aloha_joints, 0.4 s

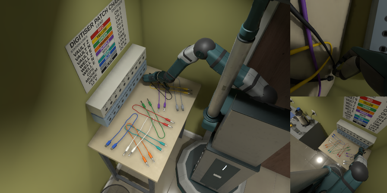R joints -81 62 96 -38 -64, 184 663 868, 62 47 -63, -61 80 0, 5, tips 15 33 124, 16 63 125, 7 45 62. Torso joints 713. Base. Camera -654 192 2004, 49 29 -82, 46 -89 -4
[-1.421, 1.075, 1.678, -0.659, -1.117, 0.06, 0.015, 0.033, 0.124, 0.016, 0.063, 0.125, 0.007, 0.045, 0.062, 0.713, 0.000, 0.000, 0.000]

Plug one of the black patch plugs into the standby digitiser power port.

[-1.438, 0.963, 1.789, -0.659, -1.118, 0.09, 0.015, 0.030, 0.125, 0.016, 0.064, 0.125, 0.007, 0.044, 0.070, 0.713, 0.000, 0.000, 0.000]
